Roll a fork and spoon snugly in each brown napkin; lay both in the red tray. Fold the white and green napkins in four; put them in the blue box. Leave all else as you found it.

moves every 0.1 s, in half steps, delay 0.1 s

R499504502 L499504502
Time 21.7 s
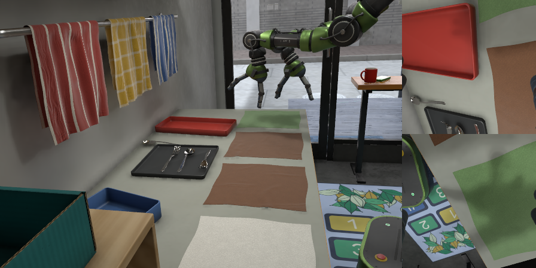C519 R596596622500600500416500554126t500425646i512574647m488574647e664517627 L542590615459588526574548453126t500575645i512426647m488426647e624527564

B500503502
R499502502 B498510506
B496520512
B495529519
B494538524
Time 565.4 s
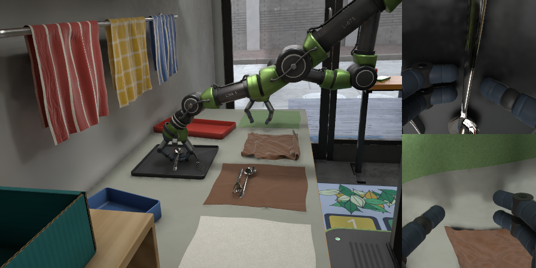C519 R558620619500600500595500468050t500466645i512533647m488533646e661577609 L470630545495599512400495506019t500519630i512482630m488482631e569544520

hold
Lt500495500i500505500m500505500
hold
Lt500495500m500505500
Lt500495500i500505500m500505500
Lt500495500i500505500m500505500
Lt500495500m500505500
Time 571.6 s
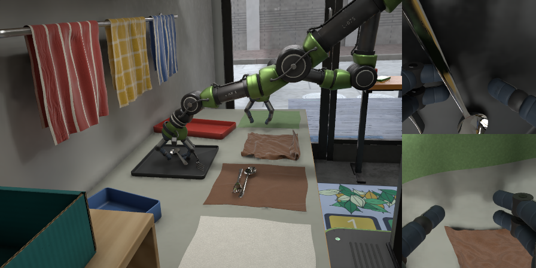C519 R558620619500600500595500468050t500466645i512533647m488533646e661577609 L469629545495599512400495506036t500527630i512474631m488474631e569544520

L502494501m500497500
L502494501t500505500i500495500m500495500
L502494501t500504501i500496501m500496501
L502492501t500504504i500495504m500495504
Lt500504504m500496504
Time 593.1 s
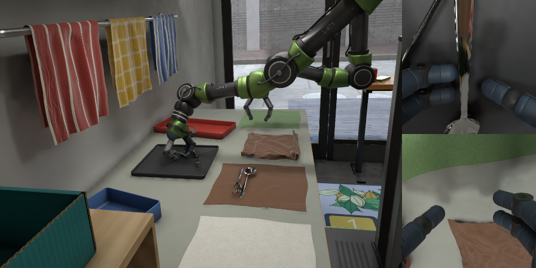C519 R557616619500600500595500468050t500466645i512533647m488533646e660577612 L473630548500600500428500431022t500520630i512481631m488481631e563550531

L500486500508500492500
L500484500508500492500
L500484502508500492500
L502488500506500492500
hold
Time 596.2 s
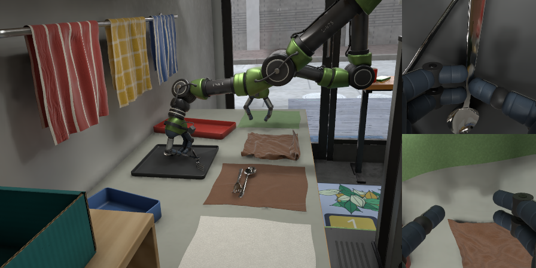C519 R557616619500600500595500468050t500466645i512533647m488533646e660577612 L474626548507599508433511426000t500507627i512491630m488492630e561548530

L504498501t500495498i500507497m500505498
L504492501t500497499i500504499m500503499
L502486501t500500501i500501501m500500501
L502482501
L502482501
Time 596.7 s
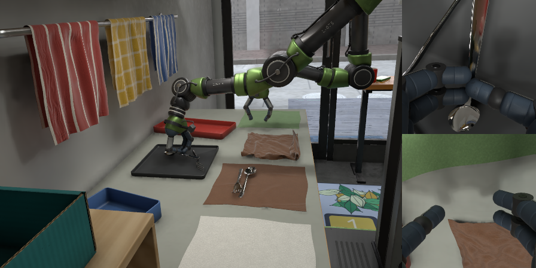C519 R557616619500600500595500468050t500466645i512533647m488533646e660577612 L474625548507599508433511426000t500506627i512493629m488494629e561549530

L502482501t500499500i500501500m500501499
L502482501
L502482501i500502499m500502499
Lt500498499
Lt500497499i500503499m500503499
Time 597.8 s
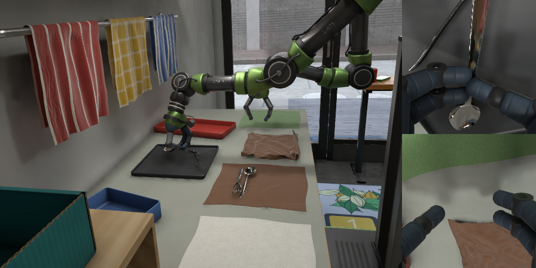C519 R557616619500600500595500468050t500466645i512533647m488533646e660577612 L474621548507599508433511426000t500506628i512494630m488494630e562550529

L518482506492512502500t500493495m500506496
L522478505491514504500
L524478507491516504500t500492494i500507496m500507496
L524478507490516502500
L531482509492518502500t500491494i500508496
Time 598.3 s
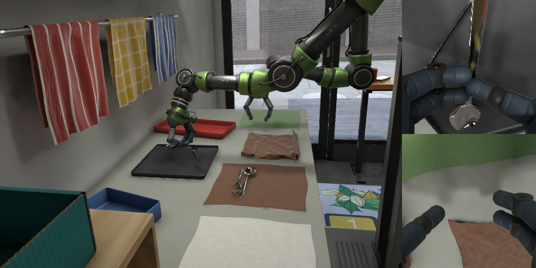C519 R557616619500600500595500468050t500466645i512533647m488533646e660577612 L477617549506600503428506431000t500506628i512494630m488494630e567554529

L544490514497520503500
L559496517501524504500t500490493i500509495m500508495
L568500519503526503500
L568500519503526503500
L569502521503526503500
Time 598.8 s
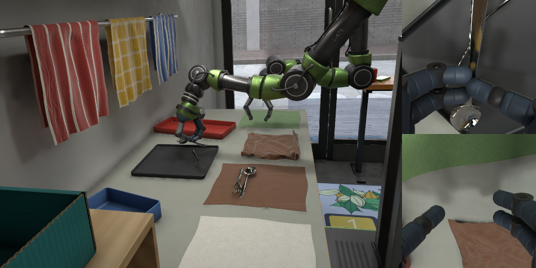C519 R557616619500600500595500468050t500466645i512533647m488533646e660577612 L486615551504600500418503443000t500506628i512494630m488494630e577562528

L569502523503526503500
L569502521505528503500
L569502521505528503500
L569502521505528503500
L569502521503526503500
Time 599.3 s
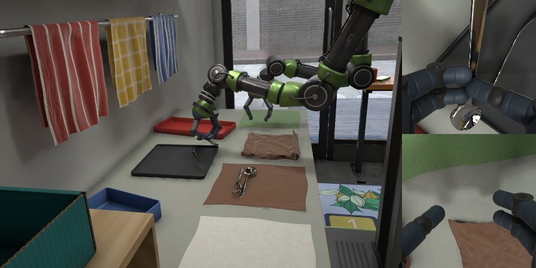C519 R557616619500600500595500468050t500466645i512533647m488533646e660577612 L500615555501600502408502460000t500506628i512494630m488494630e591569523

L569504521503526503500
L569504521503526503500
L569502521504526501500
L566502519504526501500
L562504518503524503500
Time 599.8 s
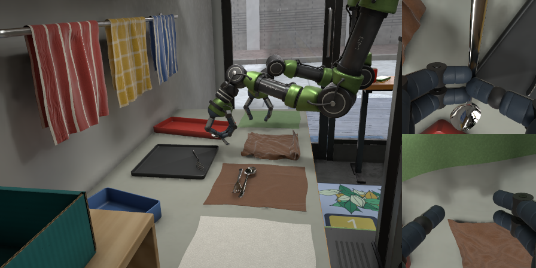C519 R557616619500600500595500468050t500466645i512533647m488533646e660577612 L514616559499600504402500478000t500506628i512494630m488494630e604574518

L558508519503522503500
L556508520503520503500
L554508520503520503500
L556508520502520501500
L554510520502520501500
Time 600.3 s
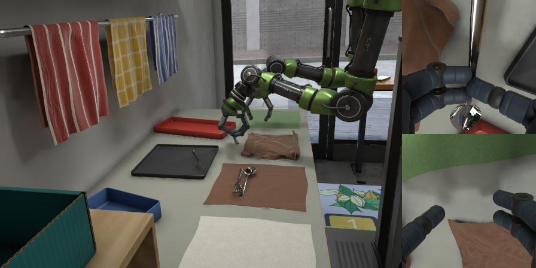C519 R557616619500600500595500468050t500466645i512533647m488533646e660577612 L525617563497600506400498494000t500506628i512494630m488494630e614576513

L554508520503520503500
L556510518503520503500
L556508520505520503500
L556510518503520503500
L554508520503520503500
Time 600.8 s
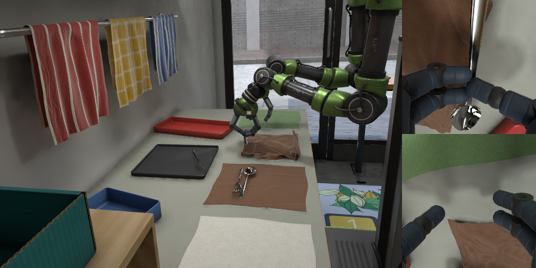C519 R557616619500600500595500468050t500466645i512533647m488533646e659577612 L536618566496600509400496508000t500506628i512494630m488494630e621577508

L554508520503520503500
L556508520502520501500
L549512517502516501500
L538514512
L527518508
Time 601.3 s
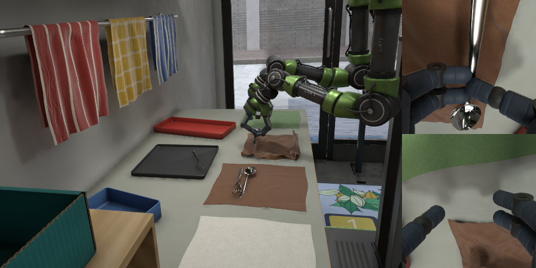C519 R557616619500600500595500468050t500466645i512533647m488533646e659577612 L547620570496599511403493522000t500506628i512494630m488494630e627577502

L520520506
L516518507
hold
hold
hold
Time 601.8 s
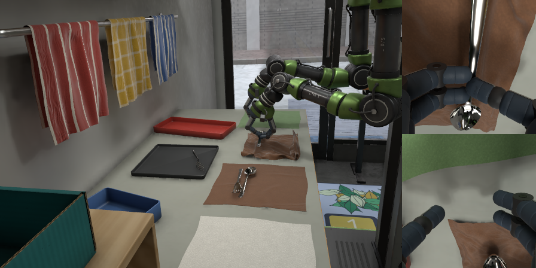C519 R557616619500600500595500468050t500466645i512533647m488533646e659577612 L551623571496599512403493524000t500506628i512494630m488494630e629577500

L502502501
hold
hold
hold
L502502501
L503504503
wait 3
L510504500500500498500
L520508497499500496500
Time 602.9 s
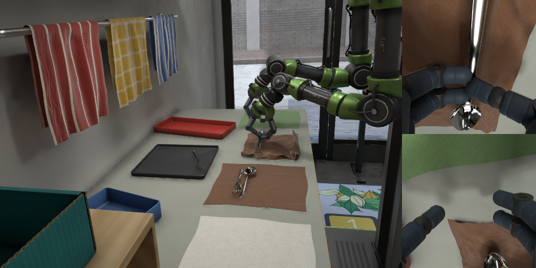C519 R557616619500600500595500468050t500466645i512533647m488533646e659577612 L551623571496599512403493524000t500506628i512494630m488494630e629577500

L526510496499498494500
L528510496
L528510496499498494500
L526510496499498494500
L520512499
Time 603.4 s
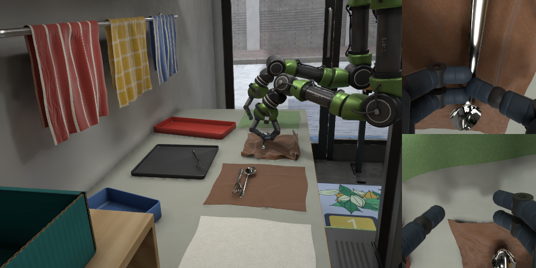C519 R557616619500600500595500468050t500466645i512533647m488533646e659577612 L556625570499599511403496523000t500506628i512494630m488494630e631577498

L513512501
L508512500
L504512501
L504512501
L504512501
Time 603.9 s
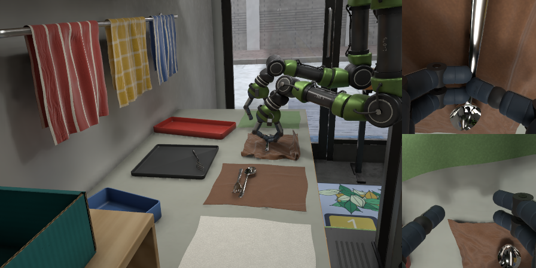C519 R557616619500600500595500468050t500466645i512533647m488533646e659577612 L558627569500599511403498522000t500506628i512494630m488494630e631577497

hold
hold
hold
Lt500492495i500507496m500506496
Lt500497497i500502498m500502498
Lt500507500i500494500m500493500
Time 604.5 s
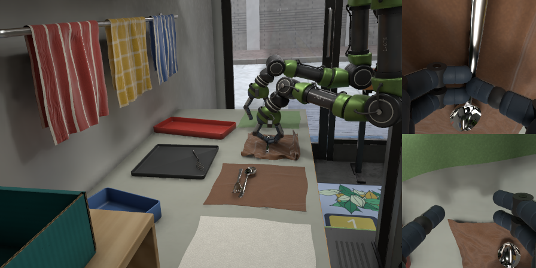C519 R557616619500600500595500468050t500466645i512533647m488533646e659577612 L558628569501599511403498522000t500506628i512494630m488494630e631576497

Lt500513501i500488500m500488500
Lt500515502i500487501m500487501
Lt500513502
Lt500505501
Lt500501500
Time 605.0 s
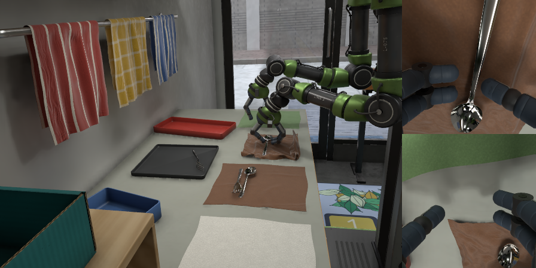C519 R557616619500600500595500468050t500466645i512533647m488533646e659577612 L558628569501599511403498522022t500521630i512482630m488482631e631576497

Lt500498500
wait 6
L502496501
L502488501
L502482500
L500478500
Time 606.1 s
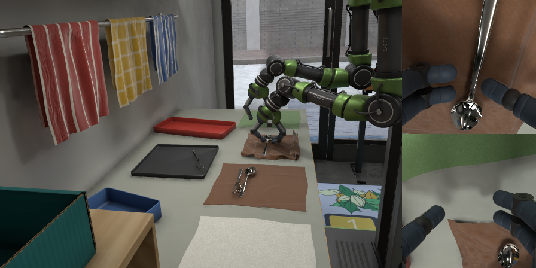C519 R557616619500600500595500468050t500466645i512533647m488533646e659577612 L558627569501599511403498522022t500520630i512481631m488481631e631576497

L500478500
L498478500
L490474494496496499500
L481470488492494500500
L473468482490492500500
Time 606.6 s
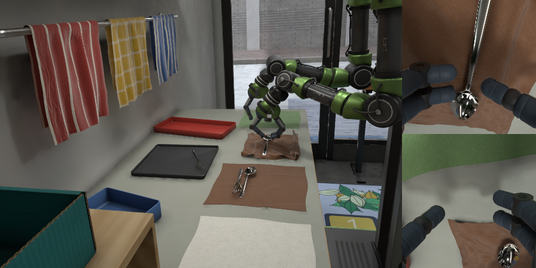C519 R557616619500600500595500468050t500466645i512533647m488533646e659577612 L557622568501600510402498521022t500520630i512481631m488481631e631577497

L469466481488490501500
L466466479486490501500
L469468481488490501500
L478478487490494500500
hold
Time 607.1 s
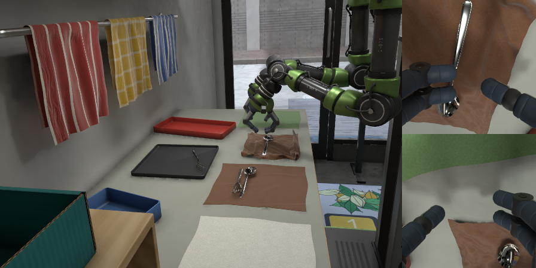C519 R557616619500600500595500468050t500466645i512533647m488533646e659577612 L550615564500600502401500515022t500520630i512481631m488481631e627577502

hold
hold
hold
L472502484500496500500
L439502469500490500500
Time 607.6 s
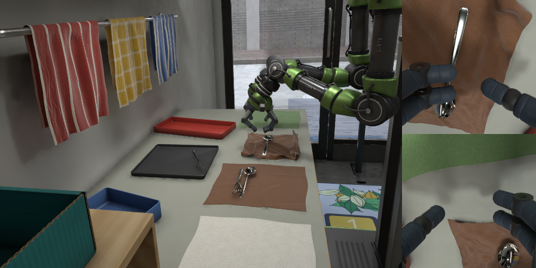C519 R557616619500600500595500468050t500466645i512533647m488533646e659577612 L549614563500600500401500514022t500520630i512481631m488481631e626577503

L416502456500488500500
L406504452500488500500t500501500
L406504450500488500500
L406502448500486502500
L406502448499486502500
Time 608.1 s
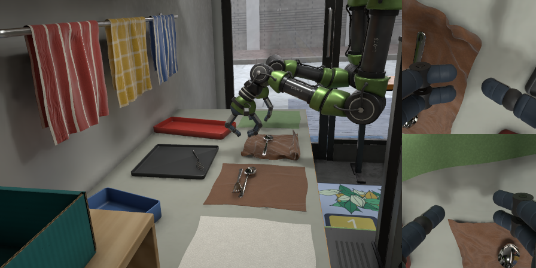C519 R557616619500600500595500468050t500466645i512533647m488533646e659577612 L531614554501600500400501506023t500521630i512481631m488481631e620577508

L406502448499486502500
L404502451499488502500
L406502450500488500500m500499500
L406502450500488500500
L406502450500486502500
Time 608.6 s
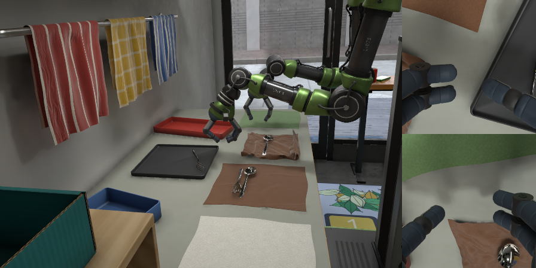C519 R557616619500600500595500468050t500466645i512533647m488533646e660577612 L511615543501600500400501496023t500521630i512481631m488481631e608576513

L406502448499486502500
L408504452499488502500
L432510463498492500500
L457520475
L476526485
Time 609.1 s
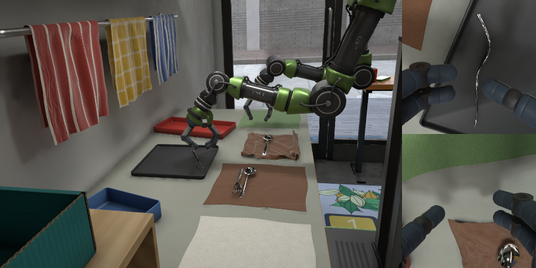C519 R557616619500600500595500468050t500466645i512533647m488533646e660577612 L493616533501600500401501488023t500521630i512481631m488480631e594572514

L483528490
L486528491
L486530493
L491530496500500502500
L496528499
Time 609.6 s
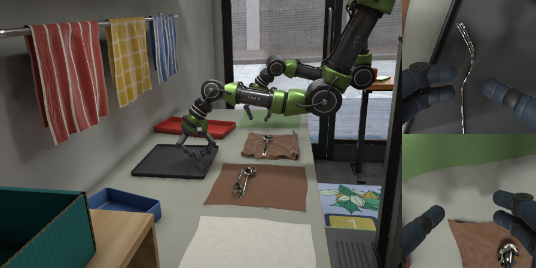C519 R557616619500600500595500468050t500466645i512533647m488533646e660577612 L489621531501600500401501488023t500521630i512481631m488480631e591571514

L500526502
L502524501
L502518501
hold
hold
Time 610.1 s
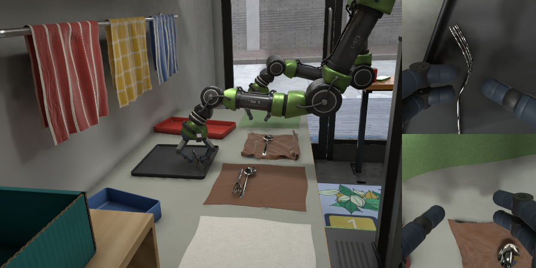C519 R557616619500600500595500468050t500466645i512533647m488533646e660577612 L488627531500600500401500488023t500521630i512481631m488480631e590570514

hold
hold
L501500498
L502500491
L501500487
L501500485
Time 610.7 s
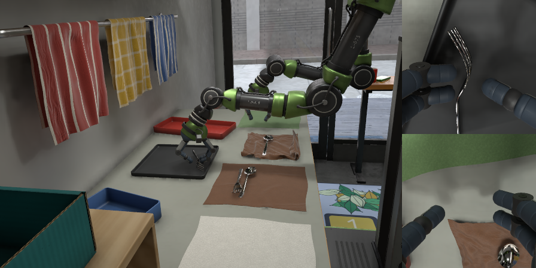C519 R557616619500600500595500468050t500466645i512533647m488533646e660577612 L488627530500600500401500488023t500521630i512481631m488480631e591571514

L496500491
L493500496
L489500498
L489500498
L487500499
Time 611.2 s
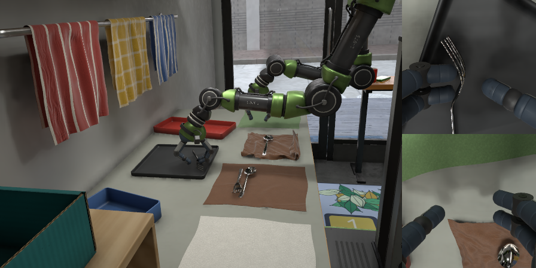C519 R557616619500600500595500468050t500466645i512533647m488533646e660577612 L487627528500600500401500488023t500521630i512481631m488480631e590570513

L487500499
L488498501
L488498501
L488498501
L488498501
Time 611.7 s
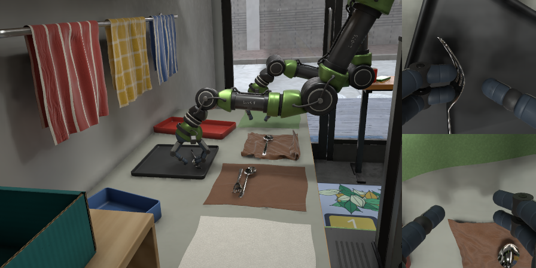C519 R557616619500600500595500468050t500466645i512533647m488533646e660577612 L484627527500600500401500488023t500521630i512481631m488480631e587569514

L492490508
L494478518
L497470523
L498466527
L501468529
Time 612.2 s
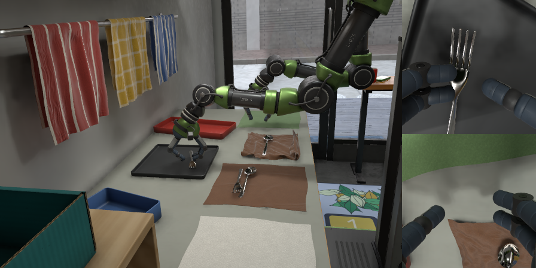C519 R557616619500600500595500468050t500466645i512533647m488533646e660577612 L482623530500600500401500488023t500521630i512481631m488480631e585568515

L500468527
L500478518
hold
L501496506
hold
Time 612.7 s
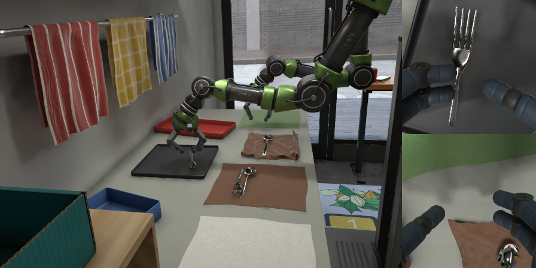C519 R557616619500600500595500468050t500466645i512533647m488533646e660577612 L481618533500600500401500488023t500521630i512481631m488480631e583567516

hold
hold
L505510513496502499500m500501500
L508520525492504500500t500499500
L510528535489506498500i500501500
L511530537489506498500
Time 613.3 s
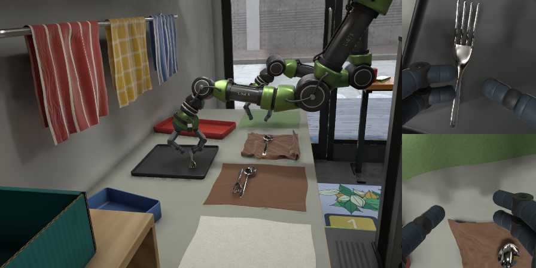C519 R557616619500600500595500468050t500466645i512533647m488533646e660577612 L482620536500600497401500489023t500521630i512481631m488481631e583567517

L511530537489506498500t500497498i500502499m500502499
L510530535490506500500t500499500i500501500m500501500
L508526527
L506522515
L504518507
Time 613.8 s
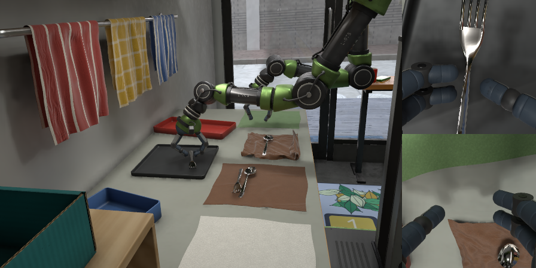C519 R557616619500600500595500468050t500466645i512533647m488533646e660577612 L483626542501600491400500493020t500519629i512482630m488482631e583566521

L503518503
L502518501
L502518501
hold
L500506502
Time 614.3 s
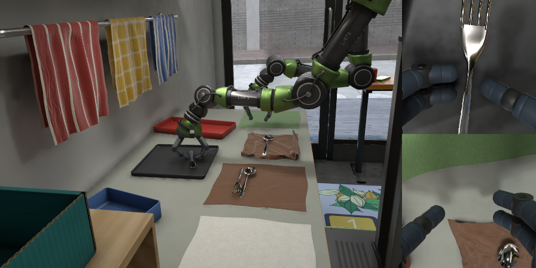C519 R557616619500600500595500468050t500466645i512533647m488533646e660577612 L484630542500600491400500493020t500519630i512482630m488482631e582566521

hold
L502502501
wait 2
Lt500495500i500505500m500505500
hold
Lt500495500i500505500m500505500
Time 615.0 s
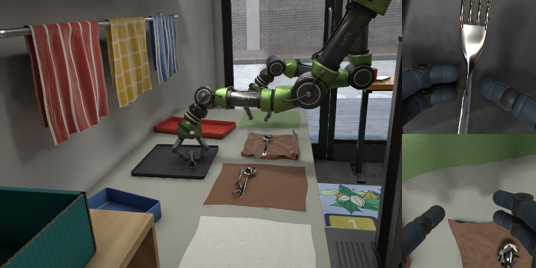C519 R557616619500600500595500468050t500466645i512533647m488533646e660577612 L484630542500600491400500493016t500517630i512484631m488483631e582566521

Lt500495500i500505500m500505500
Lt500495500i500505500m500505500
Lt500495500i500505500m500505500
Lt500495500i500505500m500505500
Lt500499499i500501499m500501499
Lt500497497i500502498m500502498
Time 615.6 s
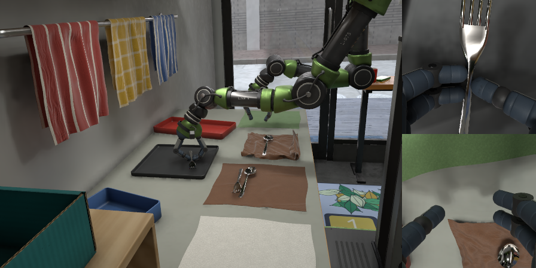C519 R557616619500600500595500468050t500466645i512533647m488533646e660577612 L484630542500600491400500493003t500510631i512490631m488490632e582566521

Lm500503498
Lt500496497i500503498
Lt500496498i500503499
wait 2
L502496501t500496498i500504498m500505498
L502490501t500495498m500505497
L502484501t500496498
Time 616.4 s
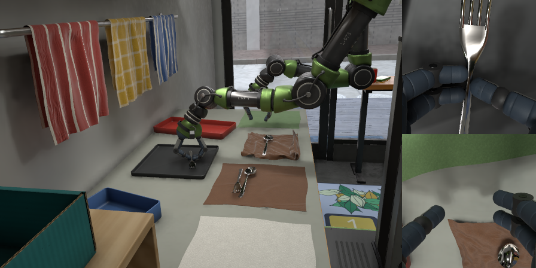C519 R557616619500600500595500468050t500466645i512533647m488533646e660577612 L484630542500600491400500493002t500509629i512491630m488490631e582566521

L500484502t500499500i500502499m500502499
L500482502t500498499
L502482501t500497499i500503499m500503499
L502482501
L502482501t500496498
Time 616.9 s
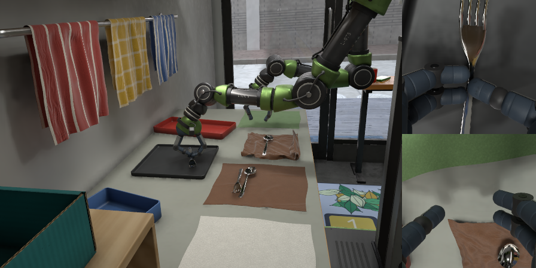C519 R557616619500600500595500468050t500466645i512533647m488533646e660577612 L483626542500600491400500493000t500508628i512492630m488492630e583566521

Li500503499m500504498
Lt500496498
hold
Lm500505498
hold
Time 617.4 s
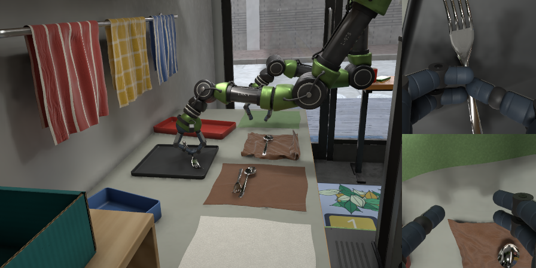C519 R557616619500600500595500468050t500466645i512533647m488533646e660577612 L484624542500600491400500493000t500506628i512495629m488492630e583566521

hold
L502504501
L502510501
L502514501
L502516501
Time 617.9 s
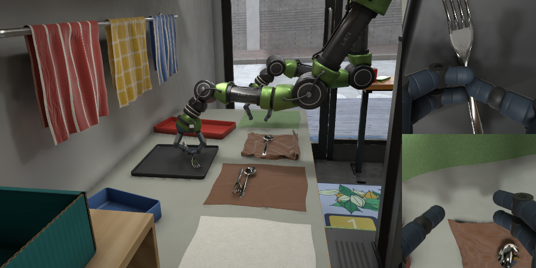C519 R557616619500600500595500468050t500466645i512533647m488533646e660577612 L484625542500600491400500493000t500506628i512496629m488492631e583566521

L501518504
L501518504
L502518501
L502516501
Lt500500499i500497501m500501498
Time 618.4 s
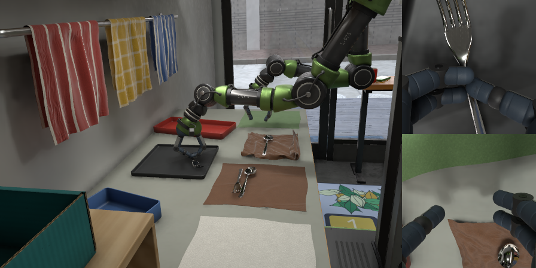C519 R557616619500600500595500468050t500466645i512533647m488533646e660577612 L483628542500600491400500493000t500506628i512496629m488492631e582566521

Lt500508500i500490502m500494499
L502504501t500513501i500487502m500490500
L502504501t500513502i500486503m500489501
Lt500508501i500486503m500493501
Li500488503
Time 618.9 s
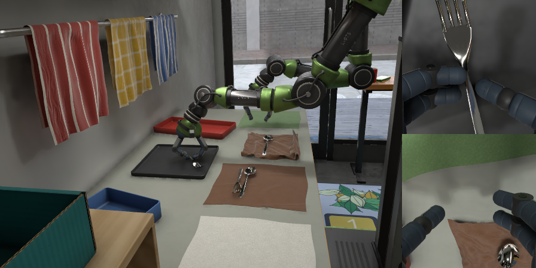C519 R557616619500600500595500468050t500466645i512533647m488533646e660577612 L483629542500600491400500493013t500517629i512488628m488484630e582566521

Li500489503
Li500499501
Li500503500
hold
hold
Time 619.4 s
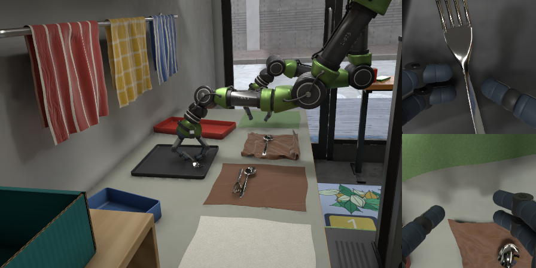C519 R557616619500600500595500468050t500466645i512533647m488533646e660577612 L483630542500600491400500493023t500520630i512478631m488481631e582566521

hold
Li500501500
hold
L500494508
L499488515
L496482519
L497480521
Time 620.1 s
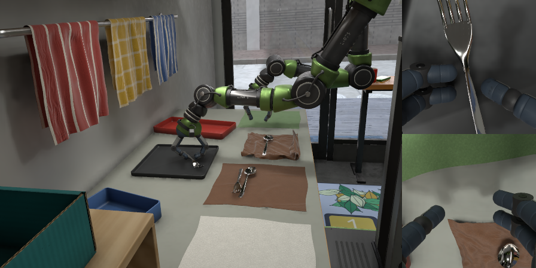C519 R557616619500600500595500468050t500466645i512533647m488533646e660577612 L483629543500600491400500493022t500520630i512481631m488481631e582566522

L497480521
L497482521
hold
hold
L501498504
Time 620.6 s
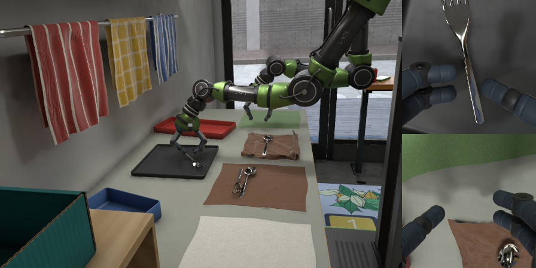C519 R557616619500600500595500468050t500466645i512533647m488533646e660577612 L482625547500600491400500493022t500520630i512481631m488481631e580564524

hold
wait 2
L501504504500490500500
L499508504500480500500t500499500i500501500
L499510506502472500500
L499512504502470501500m500501500
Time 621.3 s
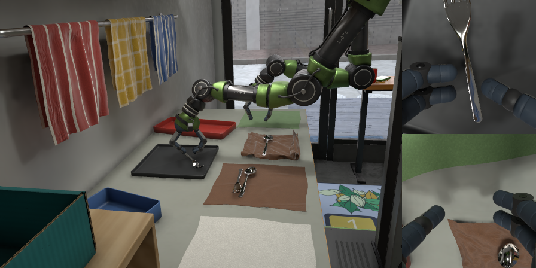C519 R557616619500600500595500468050t500466645i512533647m488533646e660577612 L482625547501600491400500490022t500520630i512481631m488481631e579564524

L497512505502468501500
L497512505502470501500
L499514504502478500500
L501518504
L502518501
